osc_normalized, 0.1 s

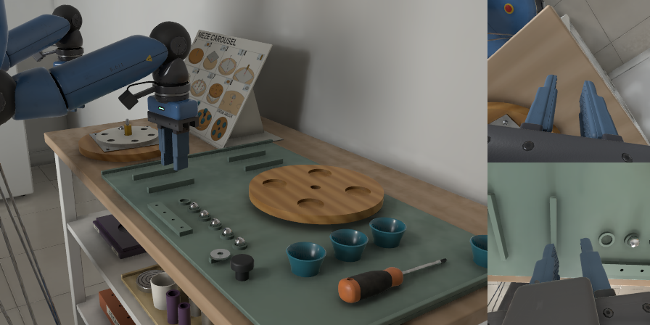R 379 -211 73, 0 1 -100, 23 -97 -1, 28. L 344 340 72, 0 0 -100, 73 68 0, 29. Base. Camera -38 -1135 429, 50 80 -34, 85 -53 0

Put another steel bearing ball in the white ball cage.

[-0.016, -0.157, -0.013, -0.003, -0.003, -0.113, 0.40, 0.000, 0.000, 0.000, 0.000, 0.000, 0.000, 0.39, 0.000, 0.000, 0.000]
